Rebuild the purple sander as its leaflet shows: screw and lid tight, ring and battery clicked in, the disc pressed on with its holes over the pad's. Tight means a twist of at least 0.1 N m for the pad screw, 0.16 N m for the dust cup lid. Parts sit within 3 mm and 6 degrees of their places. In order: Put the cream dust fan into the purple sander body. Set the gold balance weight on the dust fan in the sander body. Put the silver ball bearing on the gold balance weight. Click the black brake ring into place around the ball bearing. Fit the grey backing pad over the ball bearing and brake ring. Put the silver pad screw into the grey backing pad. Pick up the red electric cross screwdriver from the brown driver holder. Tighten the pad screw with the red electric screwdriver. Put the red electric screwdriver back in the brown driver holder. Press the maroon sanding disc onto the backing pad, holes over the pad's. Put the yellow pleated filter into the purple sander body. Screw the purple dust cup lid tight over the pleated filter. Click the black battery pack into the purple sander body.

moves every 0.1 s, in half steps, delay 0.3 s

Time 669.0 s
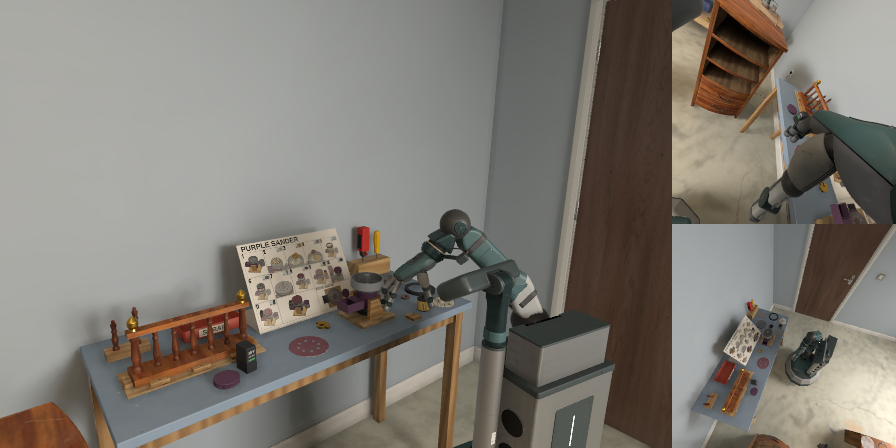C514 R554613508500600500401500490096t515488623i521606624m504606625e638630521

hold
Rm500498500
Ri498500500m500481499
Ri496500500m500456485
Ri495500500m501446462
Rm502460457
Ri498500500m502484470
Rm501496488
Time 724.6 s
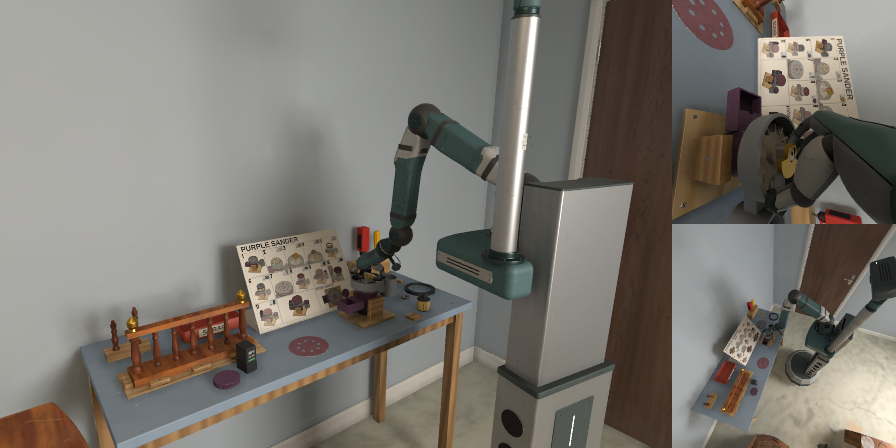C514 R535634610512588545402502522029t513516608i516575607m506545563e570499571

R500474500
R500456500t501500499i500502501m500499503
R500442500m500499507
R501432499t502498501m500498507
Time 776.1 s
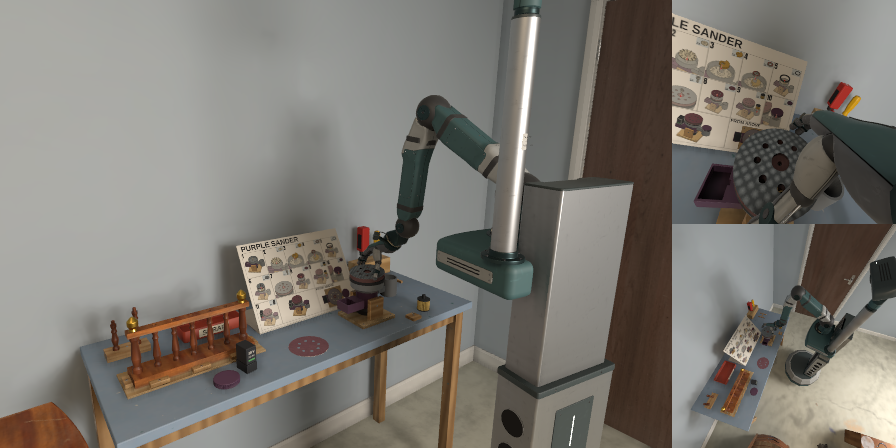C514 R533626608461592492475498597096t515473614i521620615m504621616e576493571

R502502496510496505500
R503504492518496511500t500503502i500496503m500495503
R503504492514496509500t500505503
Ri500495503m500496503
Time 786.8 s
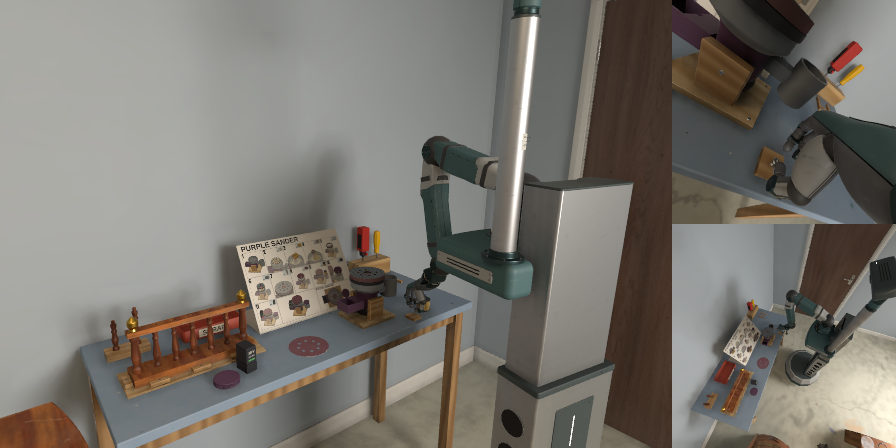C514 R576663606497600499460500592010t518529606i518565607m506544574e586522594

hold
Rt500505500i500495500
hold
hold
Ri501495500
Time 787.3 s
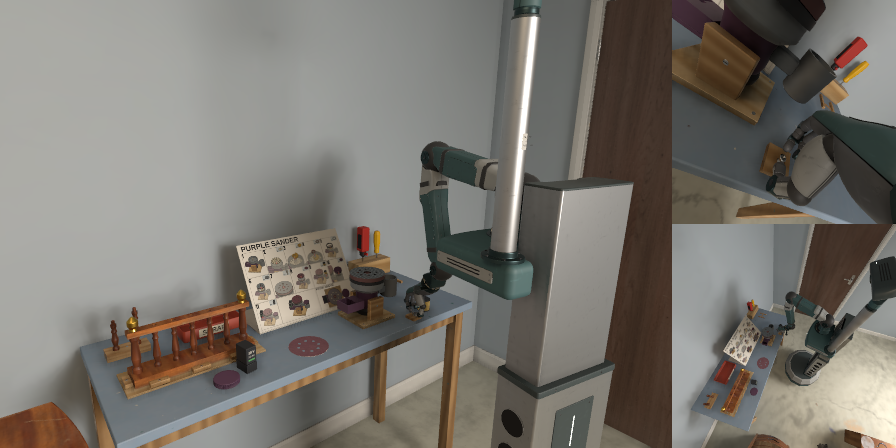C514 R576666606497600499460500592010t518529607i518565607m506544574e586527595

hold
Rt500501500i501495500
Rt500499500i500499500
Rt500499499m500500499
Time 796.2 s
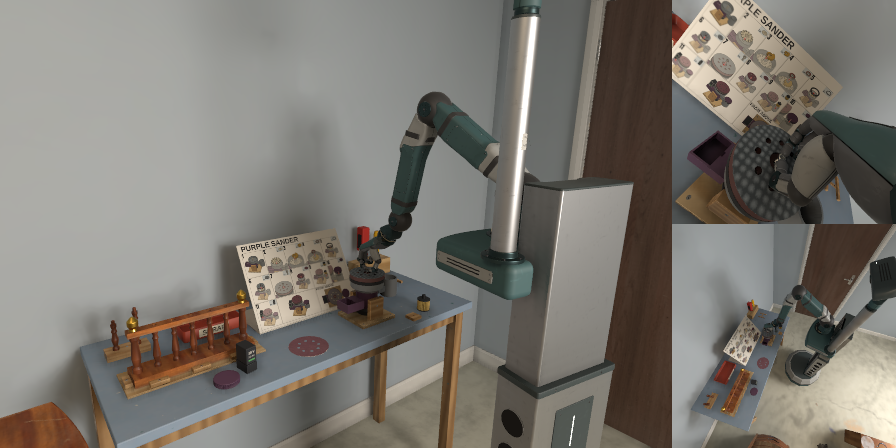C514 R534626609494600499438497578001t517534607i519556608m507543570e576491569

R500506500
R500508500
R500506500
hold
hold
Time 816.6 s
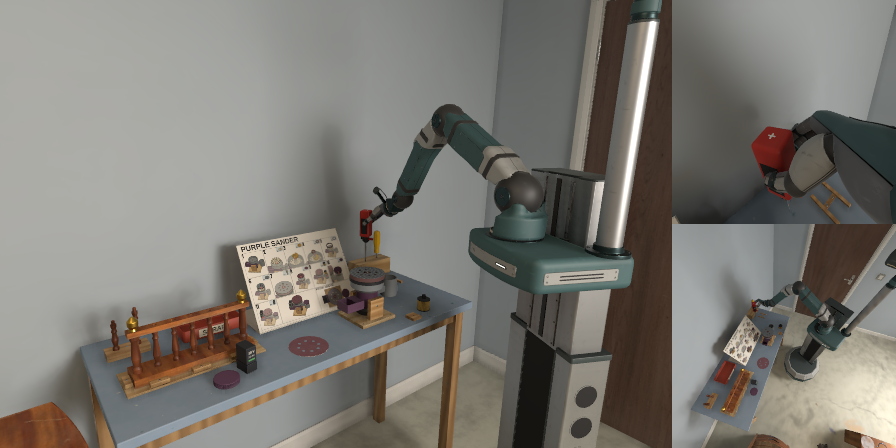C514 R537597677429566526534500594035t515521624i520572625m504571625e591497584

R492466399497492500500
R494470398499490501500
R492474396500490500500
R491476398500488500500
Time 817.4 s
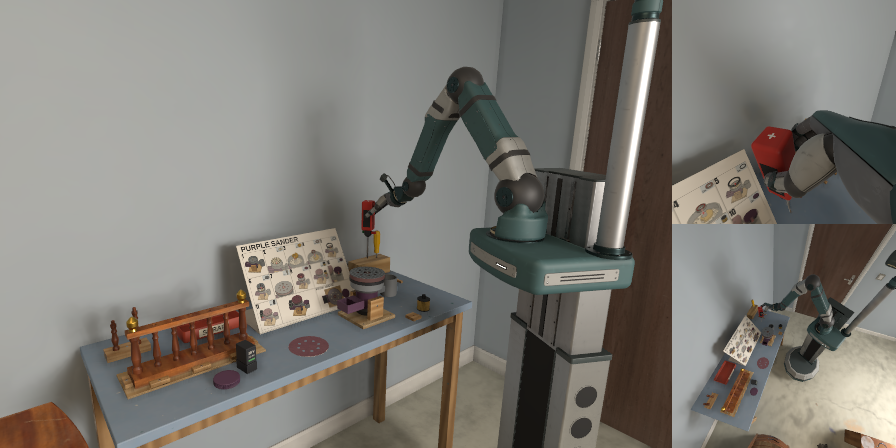C514 R537581639427566517523501597035t515521624i520572625m504571625e595474561

R493506412499488499500
R495514432497490500500
R493512460t504539485
R495504483500496500500
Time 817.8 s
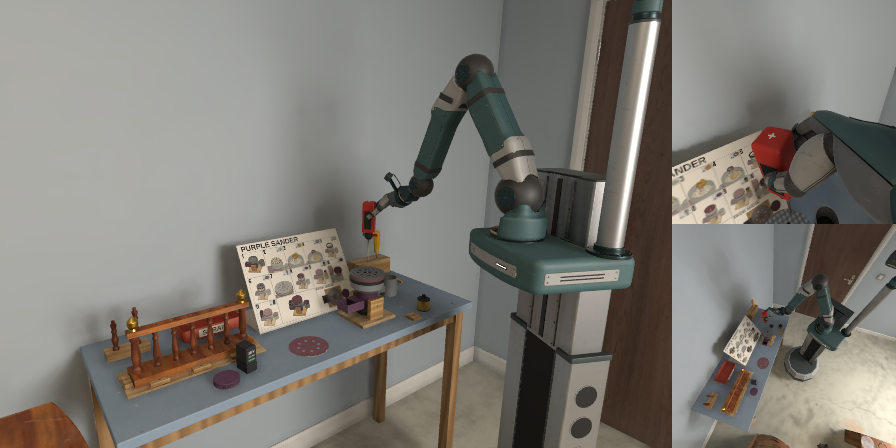C514 R536579617425566510515501599035t515521624i520572625m504571625e597468551

hold
hold
hold
hold
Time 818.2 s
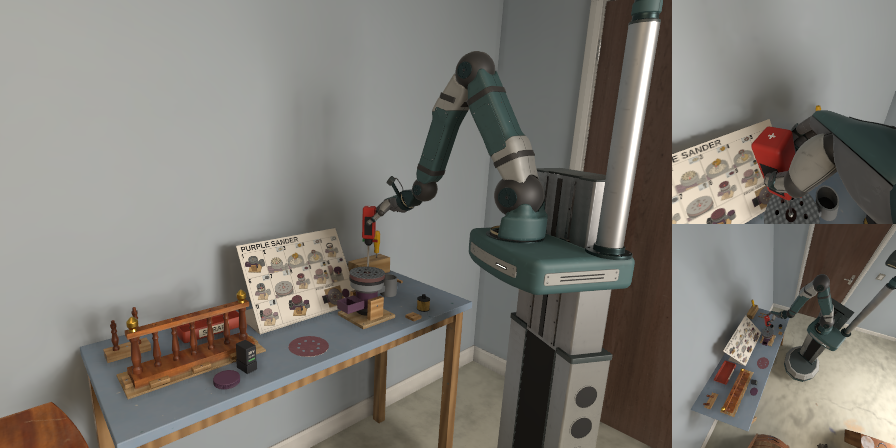C514 R535581608425566506510502599035t515521624i520572625m504571625e597467549

R499504501
R497510503
R499512501
R499508501
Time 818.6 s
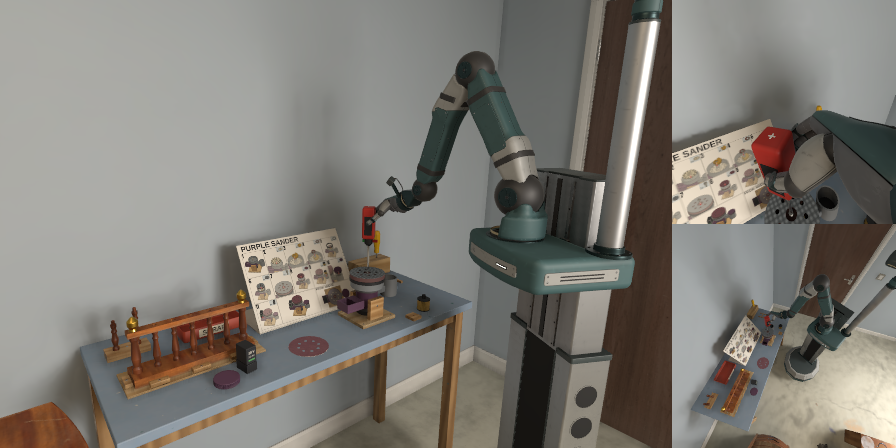C514 R535581608425566506510502600035t515521624i520572625m504571625e597467549

R500506500
R501506499
R501508499
R501510499
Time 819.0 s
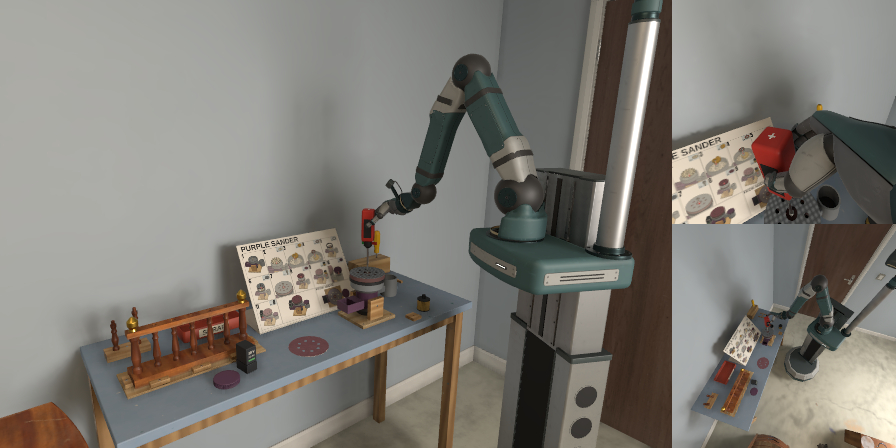C514 R534583608425566506510502600035t515521624i520572625m504571625e595469551

hold
hold
R499508499
hold
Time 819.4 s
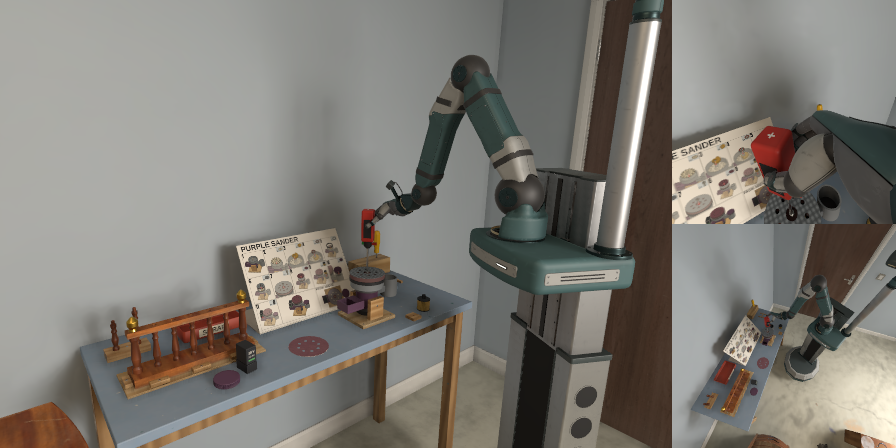C514 R535584608425565506510501600035t516521624i520572625m504571625e594469552

hold
hold
hold
R500508500
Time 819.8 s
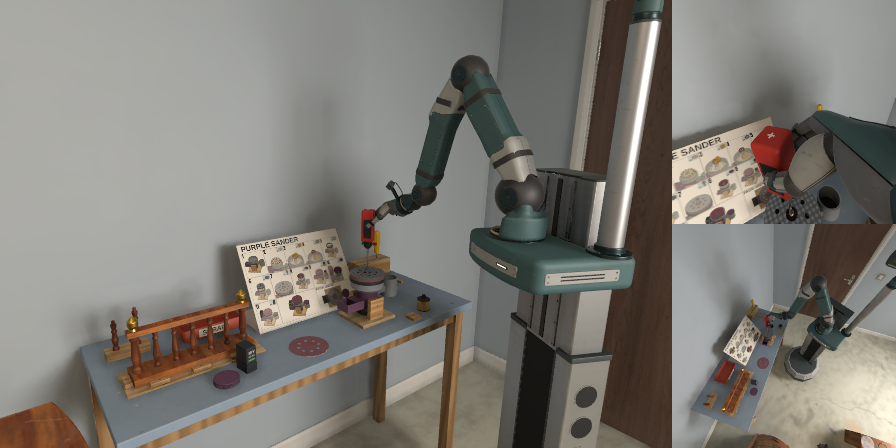C514 R534584608425565506510501600035t516521624i520572625m504571625e594469552

hold
Rt502539485i500473491m500486495
R500508497
hold
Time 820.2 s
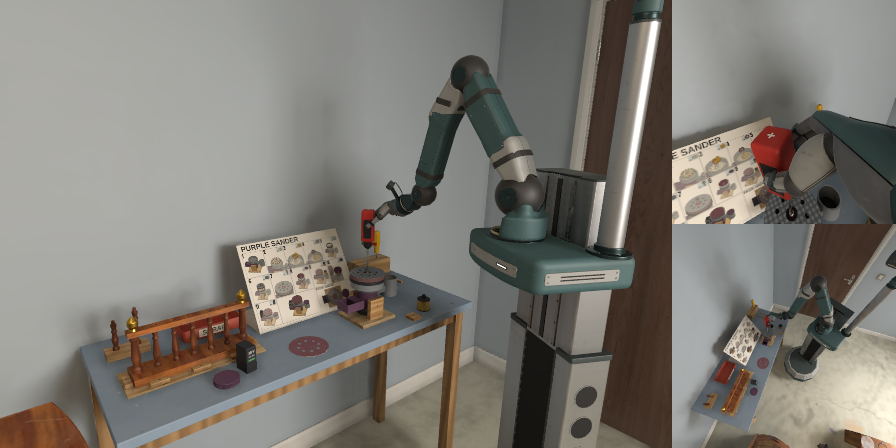C514 R534584608425565506510501600035t516521624i520572625m504571625e594470552

hold
R500508500
hold
R500508500
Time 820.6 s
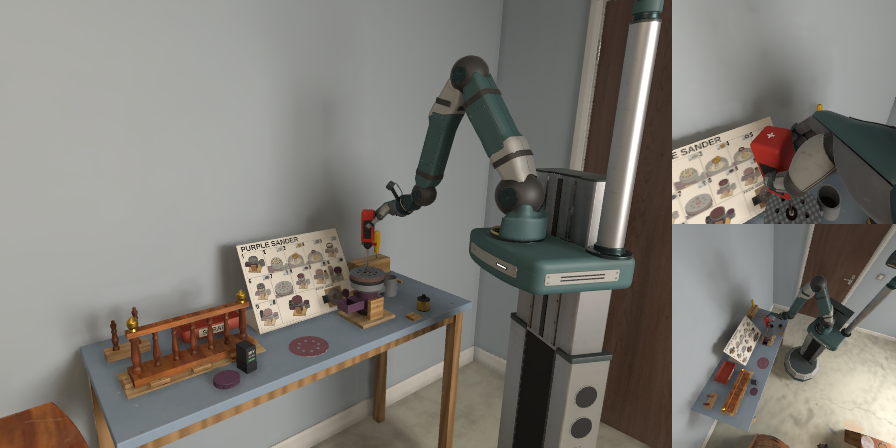C514 R535584608425565506510501600035t516521624i522572625m504571625e594470552

hold
hold
R501510499
hold
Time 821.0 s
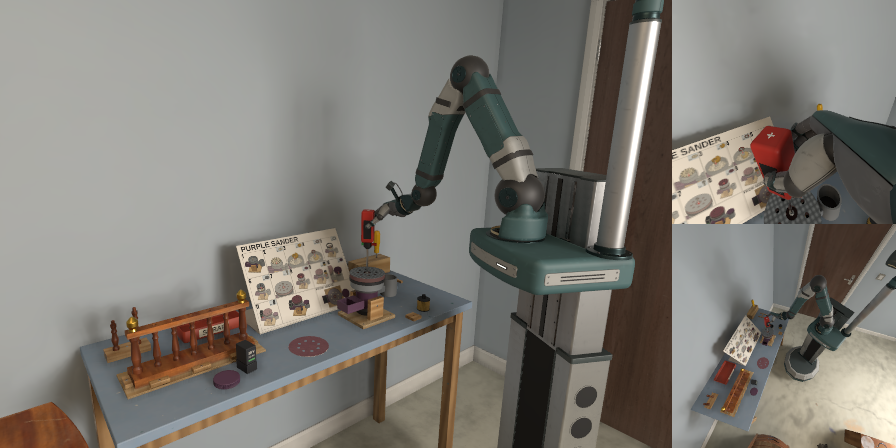C514 R534584608425565506510501600035t516521624i522572625m504571625e594470552

hold
hold
hold
hold
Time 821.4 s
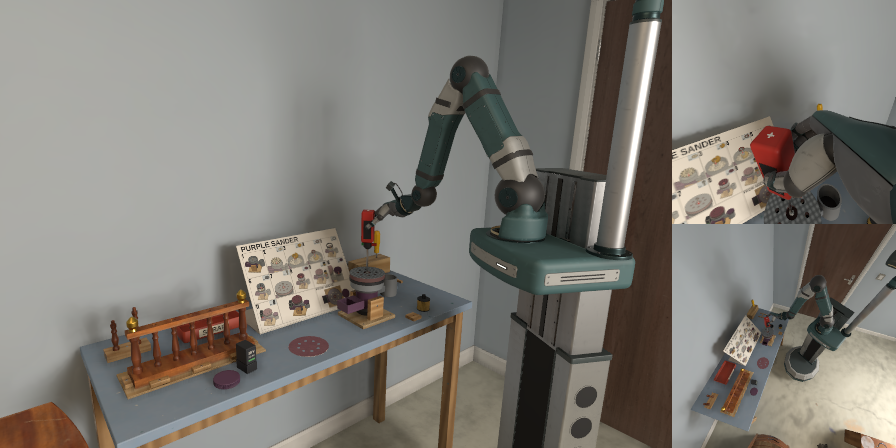C514 R535584608425565506510501600035t516521624i522572625m504571625e594470552

R500510500
hold
hold
hold
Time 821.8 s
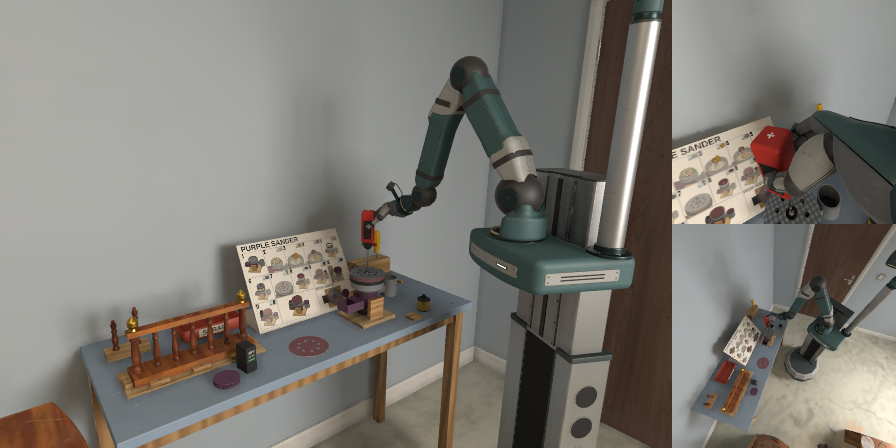C514 R535584608425565506510501600035t516521624i522572625m504571625e594470552

hold
R501510499
hold
hold
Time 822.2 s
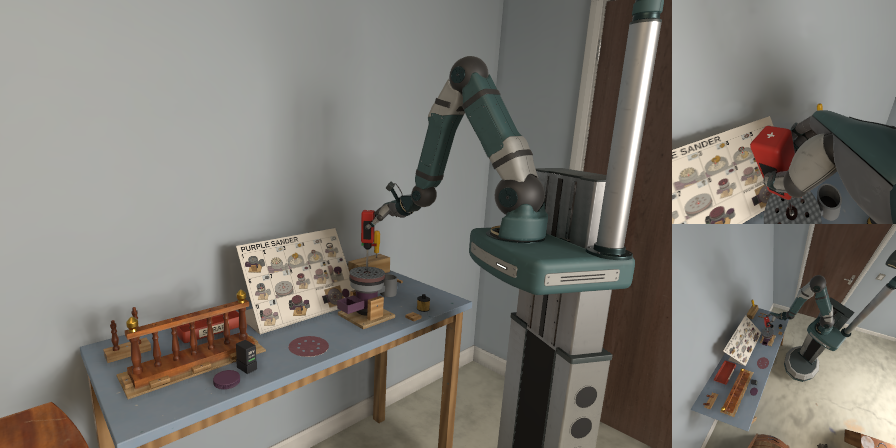C514 R534585608425565506510501600035t516521624i522572625m504571625e593470552

hold
Rt501539485
hold
hold
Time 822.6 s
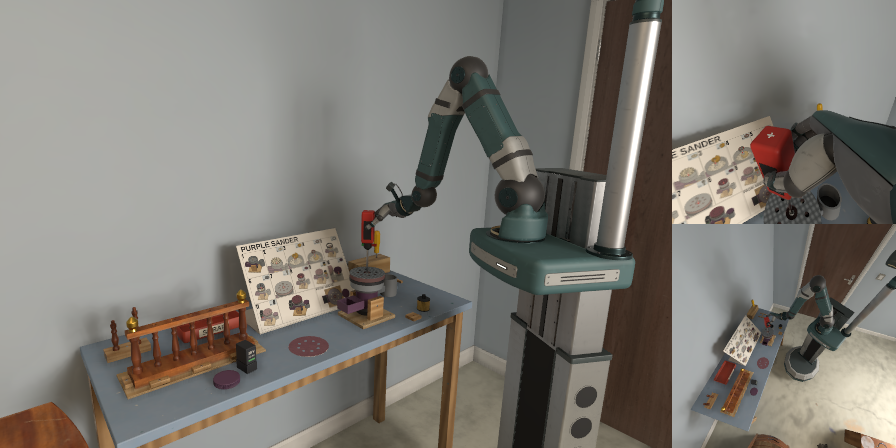C514 R535585608425565506510501600035t516521624i522572625m504571625e593470552

hold
hold
hold
hold
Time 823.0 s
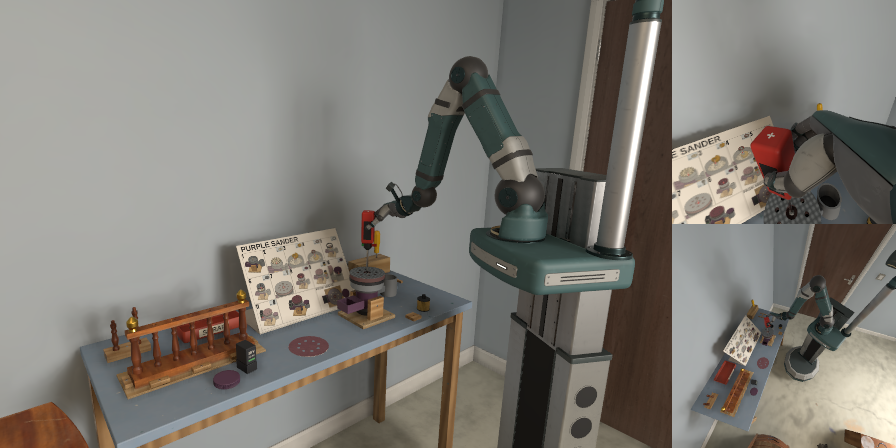C514 R535585608425565506510501600035t515521624i522572625m504571625e593470552

hold
hold
R500508500
hold
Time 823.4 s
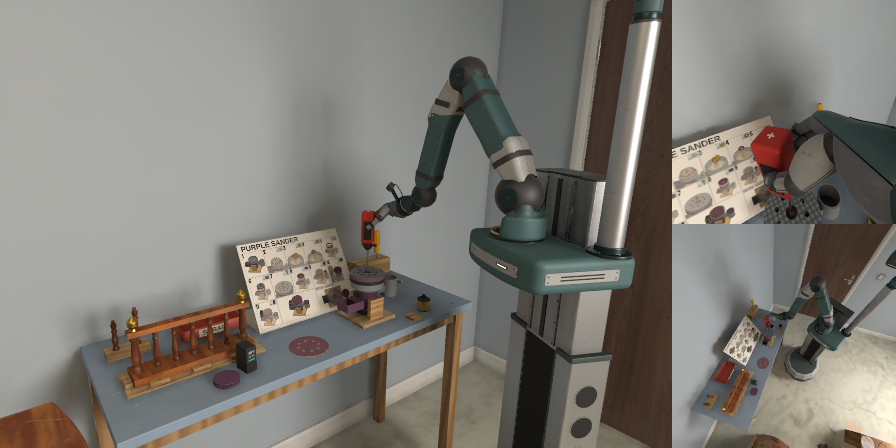C514 R535585608425565506510502600035t515521624i522572625m504571625e593470552

hold
hold
hold
hold
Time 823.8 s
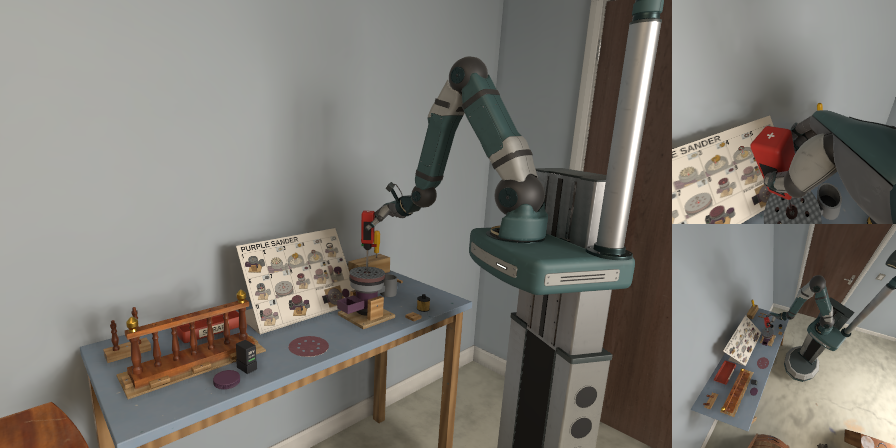C514 R534585608425565506510502600035t515521624i522572625m504571625e593470553

hold
R504508502
R504510502
hold
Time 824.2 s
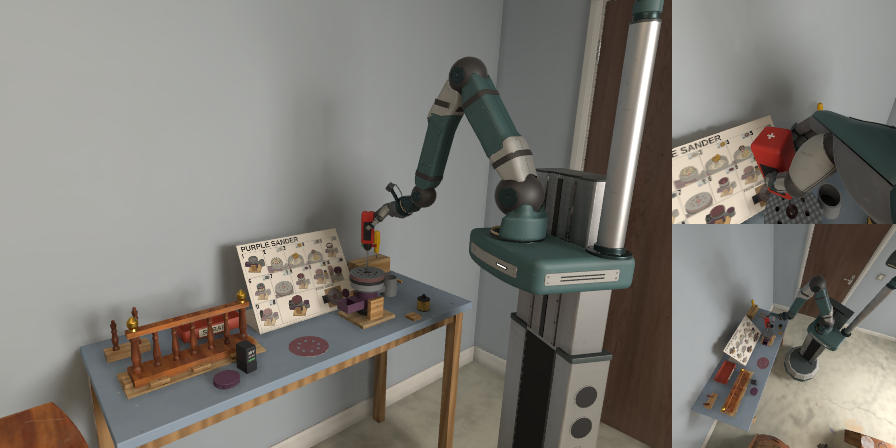C514 R534585608425565506509502600035t514521624i522572625m504572625e593470553

hold
Rm500483494
Rt506535487i498471490m500480493
hold
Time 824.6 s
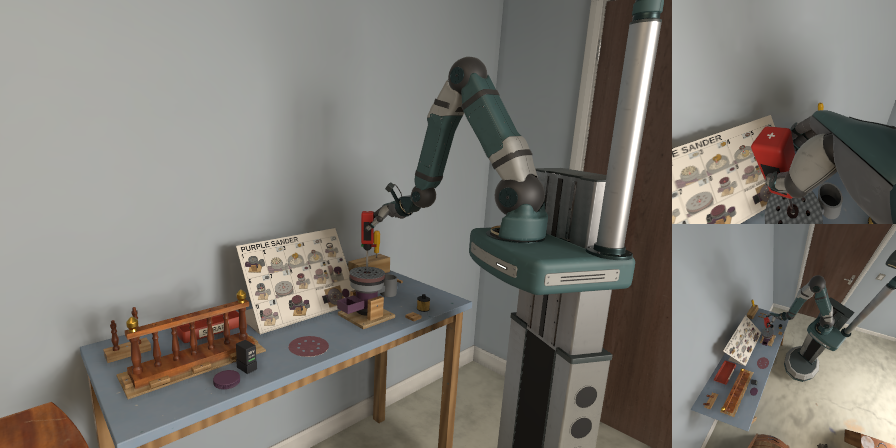C514 R534585608425565506509502600035t513522624i522572625m504573625e593470553

Rt510534488m500478492
R511510509t510531490i497473491m500482494
R511502509t510527492i497477493m499484495
R512492511t510523494i498479494
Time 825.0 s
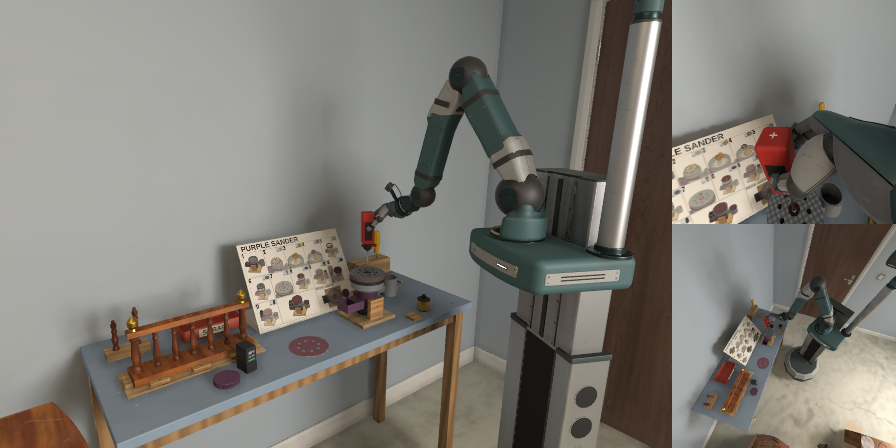C514 R533585607425566505508502600035t509524622i523573626m504576626e593470552

R512482511t511521495i499480494
R512474511t512520496i499481495
R511464509t513520496i499483495m500485495
R511460506t509521496i499485496m501490497
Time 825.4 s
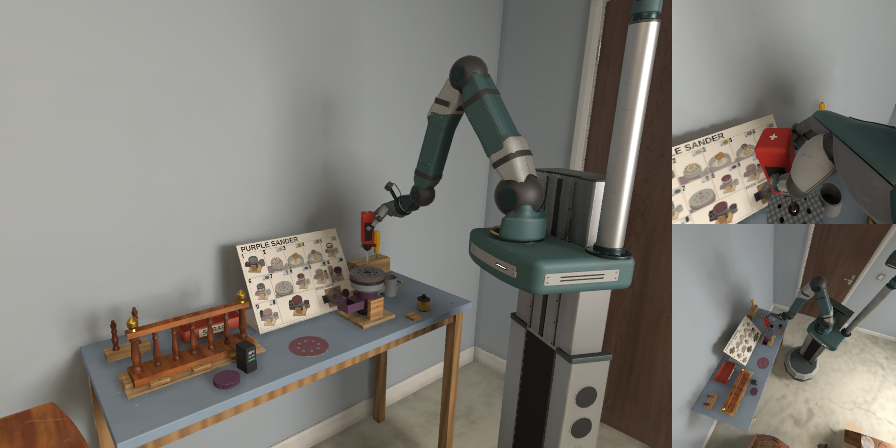C514 R533585607425566504508502600036t509523623i522572626m504575626e593470551

R511476501t503522495m502494498
R507494502t498522495i499487497
hold
R501500501i499488497
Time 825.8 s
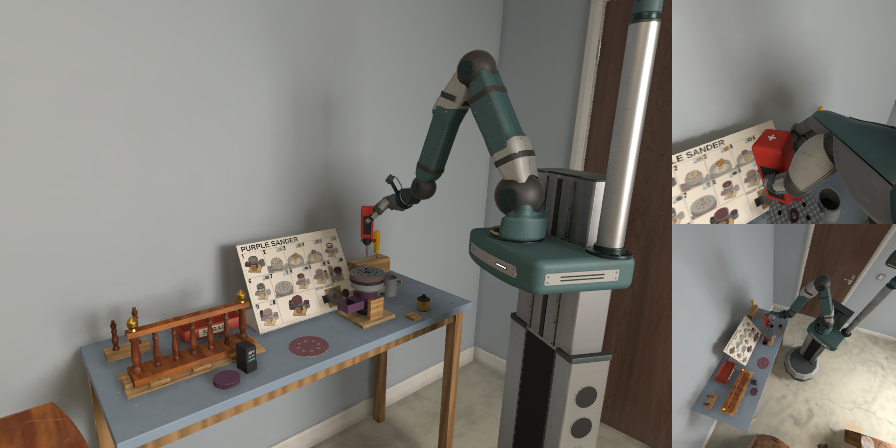C514 R534579608425566506509502600036t514519624i522570625m503570625e597467548

R501496499
R501478499
R500460500
R500450500
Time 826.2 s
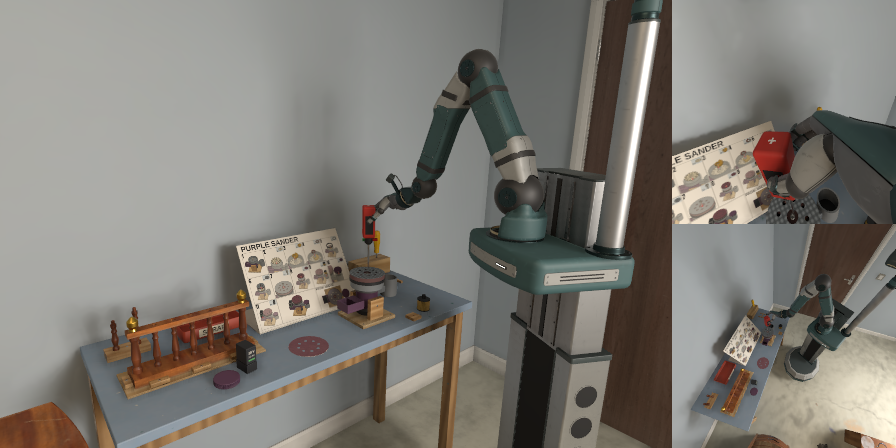C514 R535578608425566506510502600036t509520624i521570625m504572626e598466547

R501454499
R500472500t504520496m500493498
R500488500
hold
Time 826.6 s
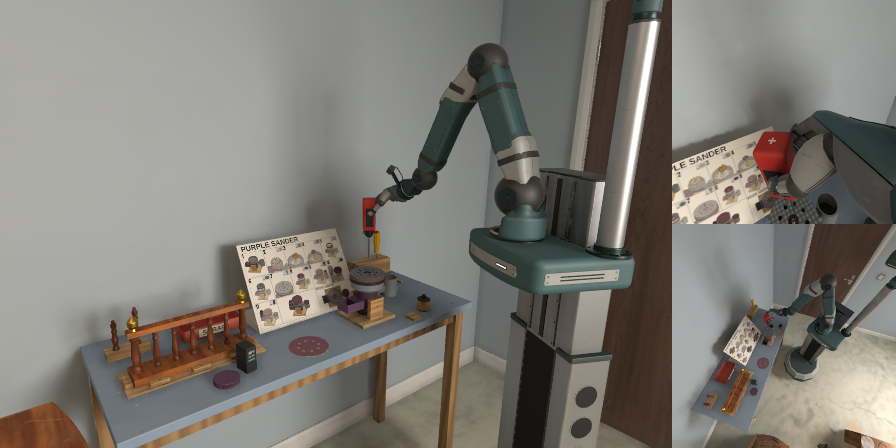C514 R535571608425566506510502600036t509520624i521570625m504572626e602464542

hold
hold
B506500500
B517500500
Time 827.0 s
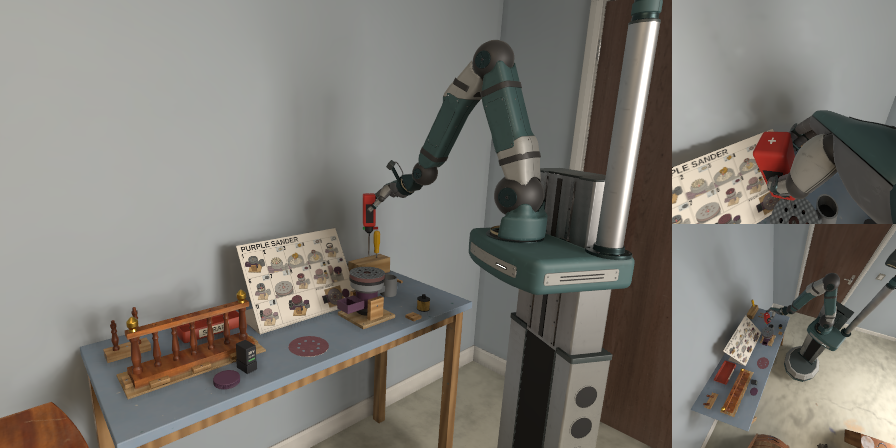C514 R535568608425566506510502600036t509520624i521570625m504572626e605462539

B530500500
B541500501
B551500501
B558500501
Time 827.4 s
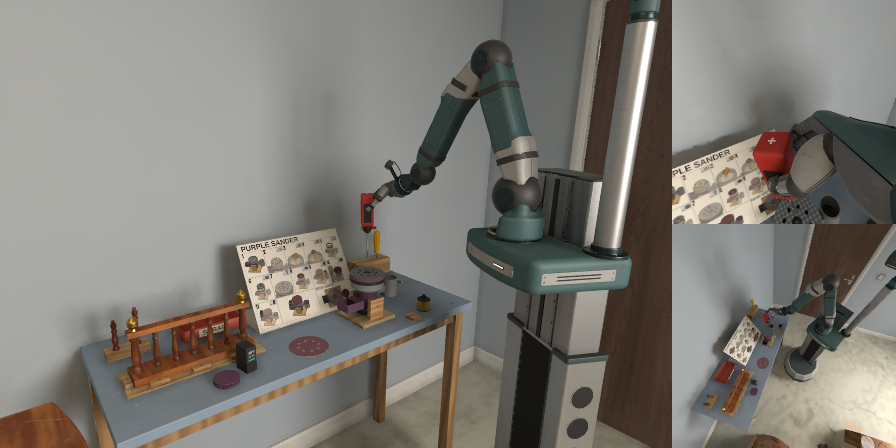C514 R531568608425566506510502600036t509520624i521570625m504572626e602462538

B564500501
R497500500 B567500501
B568500501
B566500500
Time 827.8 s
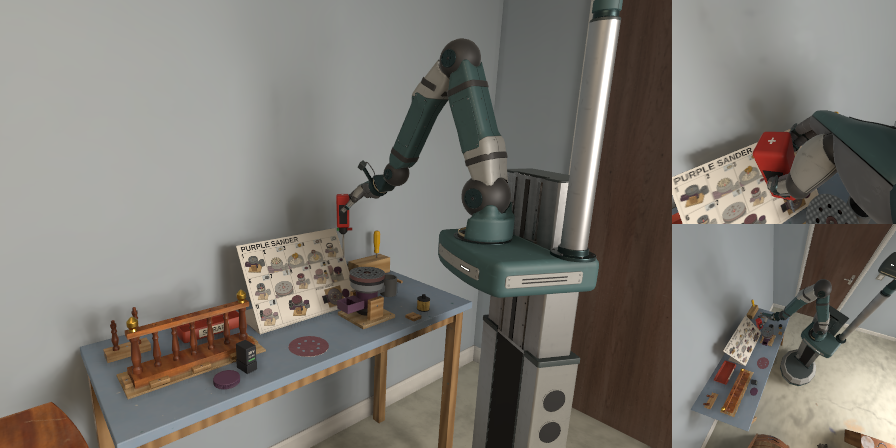C514 R509568603425566506510502600036t509520624i521570625m504572626e582462535

B562500500
B556500500
B547500500
Rt503520495i500488497 B537500500
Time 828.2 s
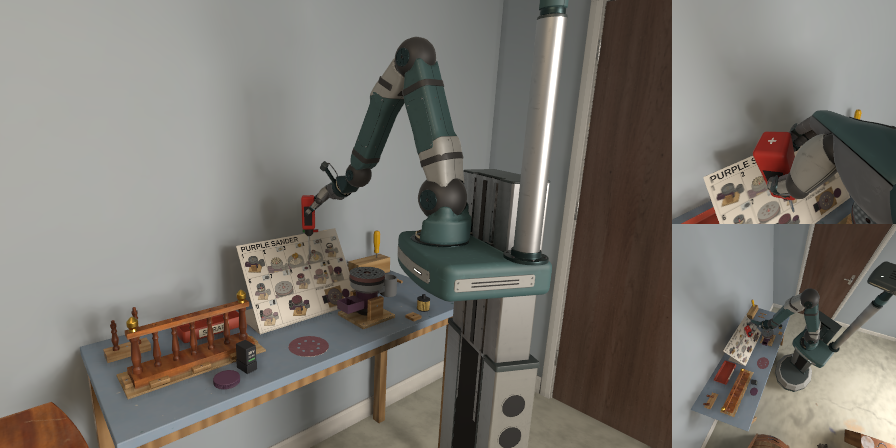C514 R481569598425566506509502600036t509520624i521570625m504572626e555462529

B525500500
B512500501
hold
hold
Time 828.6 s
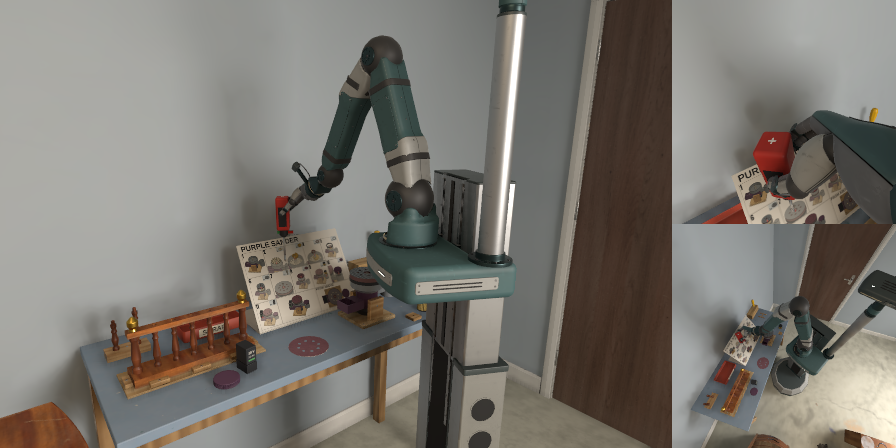C514 R462569594425566506509502600036t508520624i522570625m504573626e532462525

hold
hold
R510474505500502500500
R526450514500506500500
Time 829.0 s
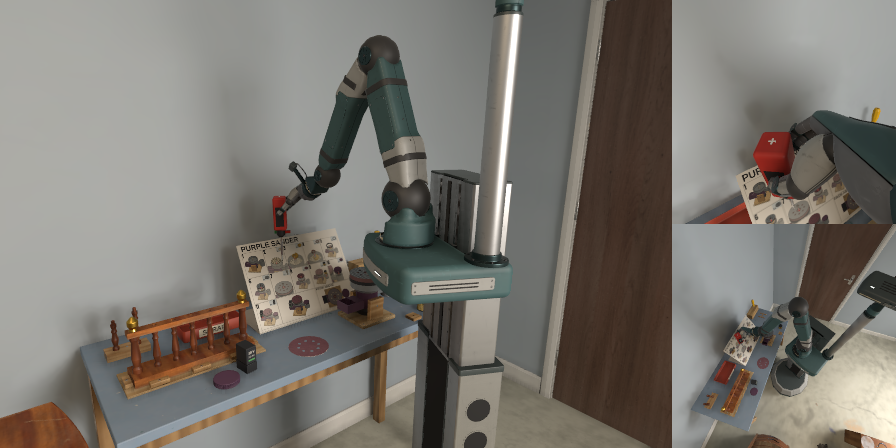C514 R462568594425566506509502600036t508520623i522570625m504573626e532462525

R550440528500512500500
R564450541500518500500
R574462555500522500500
R576474560500524500500
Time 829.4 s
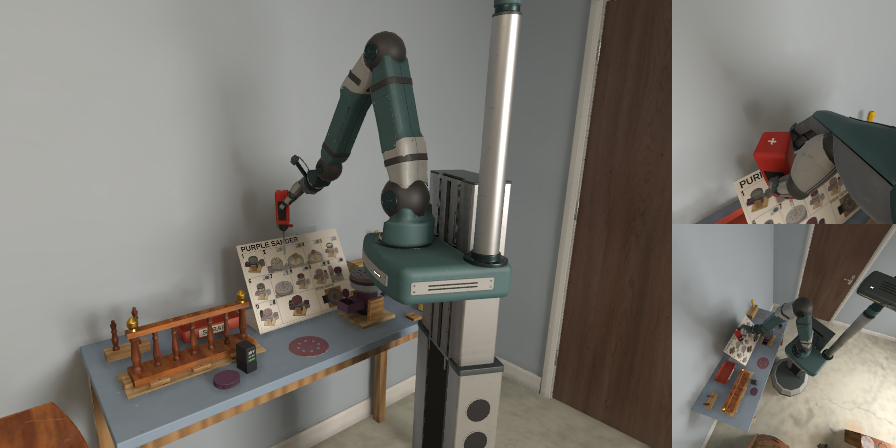C514 R465562596425566508512502599036t508520623i522570625m504573626e535461521

R577484565500524500500
R576490569500524500500t505520496i499489497m500493498
R573496574501522499500
R571502579501522499500
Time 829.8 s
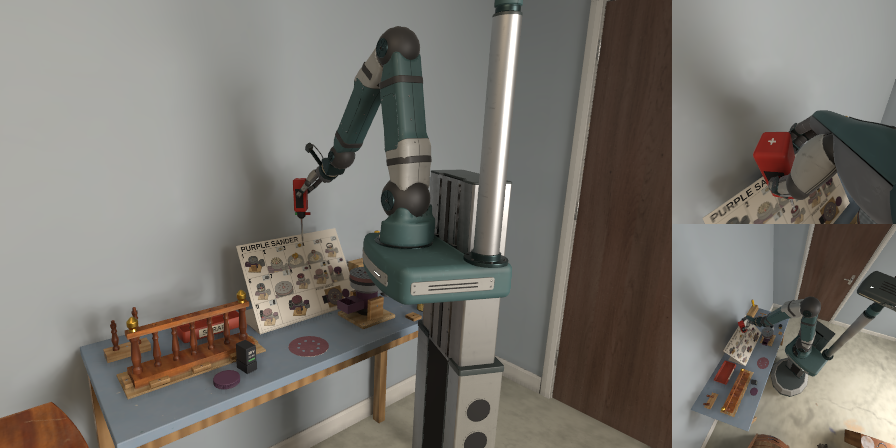C514 R479555607427566519527502596036t508520623i522570625m504573626e542459516

R568508581500520500500
R564510582500520500500
R560512584501518499500
R558516585501516499500
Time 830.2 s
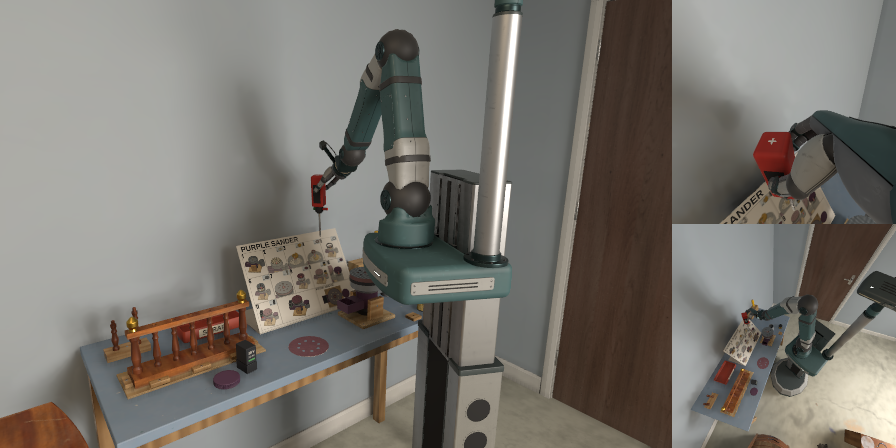C514 R493555623431566530542502591036t508520623i522570625m504573626e542460520

R555520588501516499500
R554522589501514501500
R551522589501514501500
R548524589500512500500
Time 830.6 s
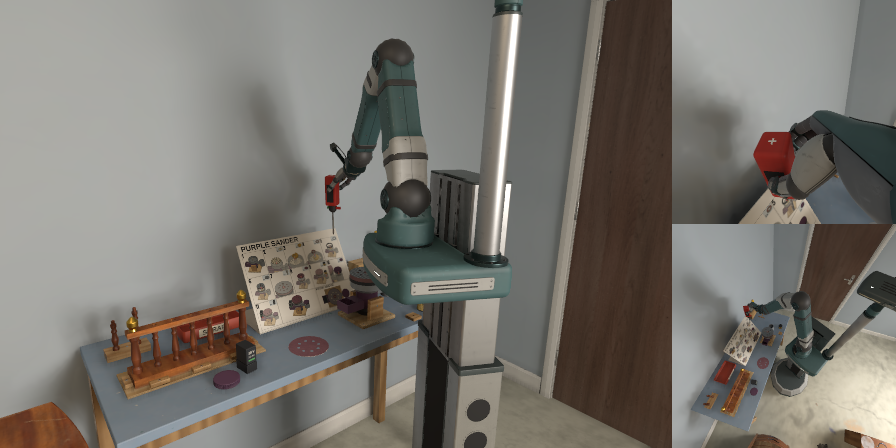C514 R506558643435566539553502585036t508520623i522570625m504573626e541464535

R548526589501510499500t506520496
R547530587501510499500
R544532587500510500500
R544534587501510501500
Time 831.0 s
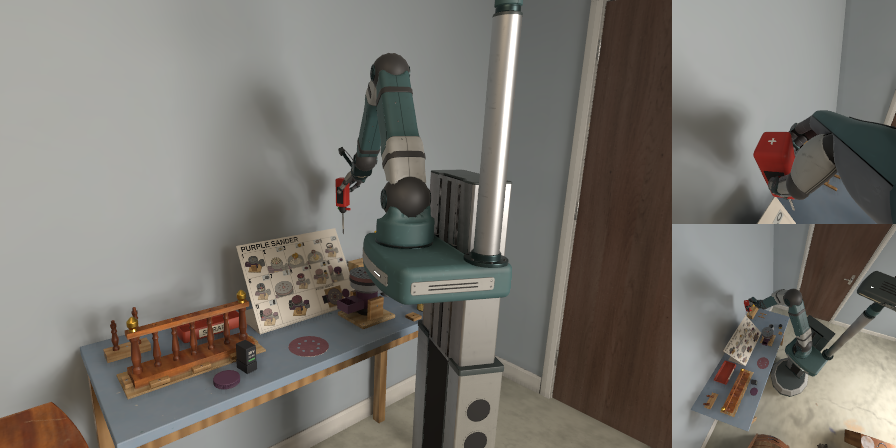C514 R514562659438566544559502580036t508520623i522570625m504573626e541469546

R541536587503508500500
R542540586501508499500
R541544584501506499500
R540548583500506500500
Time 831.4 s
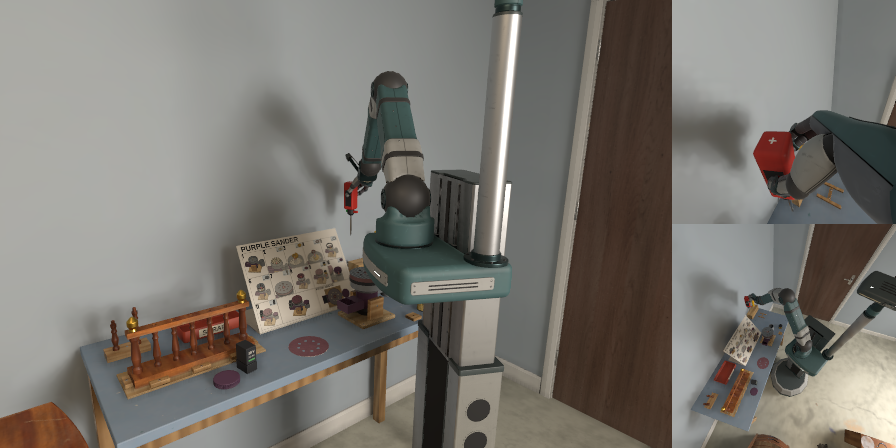C514 R522569678441565548564502576036t509520624i522570625m504573626e543479560

R536552578501506501500
R535558574501506501500
R532568568
R528576558503504500500
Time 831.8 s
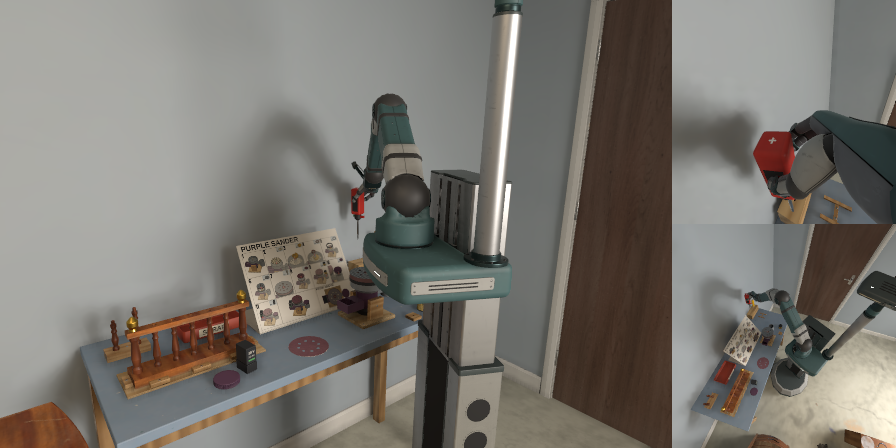C514 R530578695444566550568502574036t509520624i522570625m504573626e545492573

R519578539
R512568522
R507542507
R504516502500500500500
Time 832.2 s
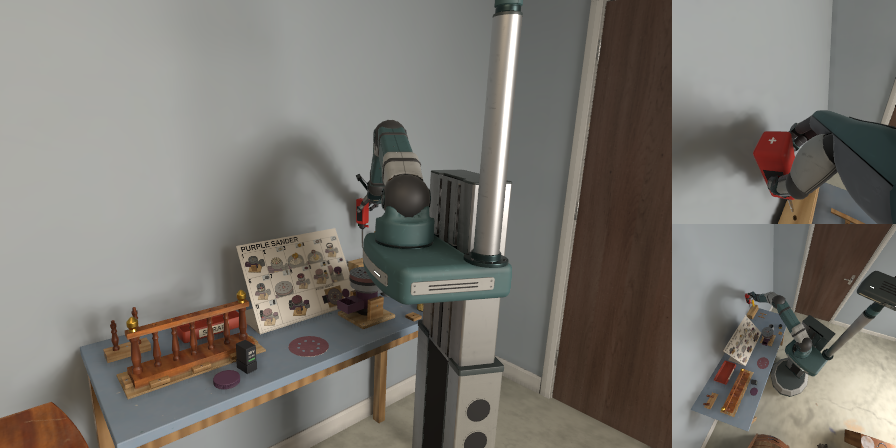C514 R535593709445565553570501571036t509520624i522570625m504573626e547510584

hold
R501498499
hold
hold
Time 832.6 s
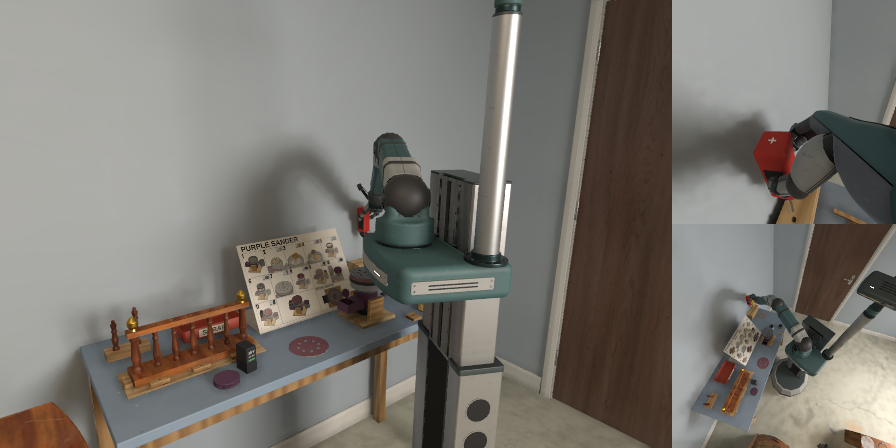C514 R536600711446565553570501571036t509520624i522570625m504573626e547520587

hold
R500496497
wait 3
R499512501499500501500t503520496
R499526501496502504500
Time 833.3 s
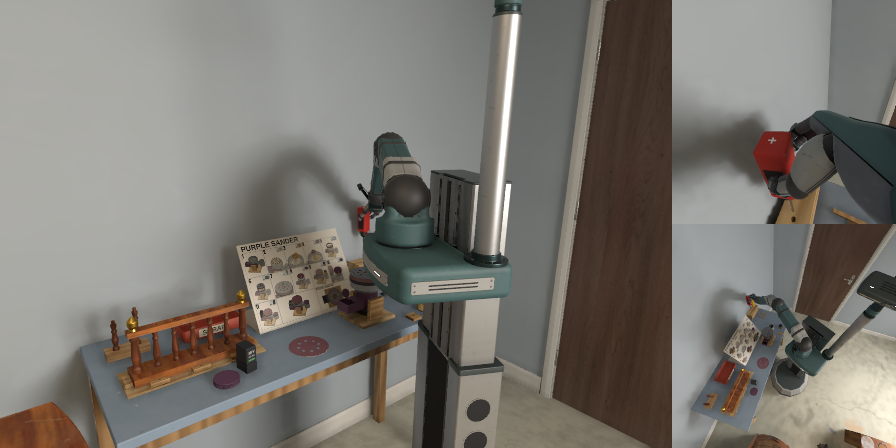C514 R537600711446565553570501571036t509520624i522570625m504573626e547520587

R499532501
R499524501497502503500
R499520499
R500514497500500500500
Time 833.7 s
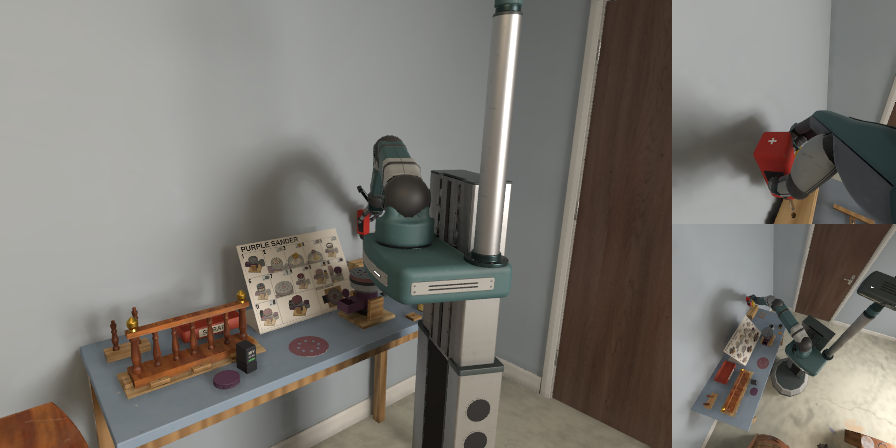C514 R536604711445565552571504570036t508520623i522570625m504573626e547522588

R501508499
hold
hold
hold
